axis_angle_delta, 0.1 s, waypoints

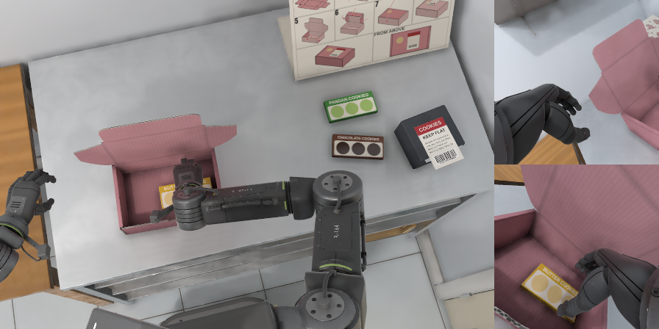R 456 -28 81, 1 2 -100, 100 -5 1, 68, tips 12 -1 105, 17 80 105, 3 80 106, -11 80 103, -23 76 91. L 473 242 214, 35 -31 -89, -88 23 -42, 32, tips 12 -17 105, 18 -61 105, 3 -62 105, -10 -62 102, -23 -64 92. Base. Camera 83 -88 1402, 28 -7 -96, -23 -97 0

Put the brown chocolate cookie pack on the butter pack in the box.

right position: -0.2 -2.2 3.1; rotation: 1.00 -0.02 0.00 5.1; gripper: 7.0; thumb: 0.0 -0.1 0.0; index: 0.0 0.1 0.0; middle: 0.0 0.1 0.0; ring: 0.0 0.1 0.0; little: 0.0 0.4 -0.1
left position: 0.0 -0.1 0.0; rotation: -0.90 0.14 0.40 0.2; gripper: 3.2; thumb: 0.0 0.0 -0.1; index: 0.0 0.0 0.0; middle: 0.0 0.0 0.0; ring: 0.0 0.0 0.0; little: 0.0 0.1 0.0
base: 0.0 0.1 0.0
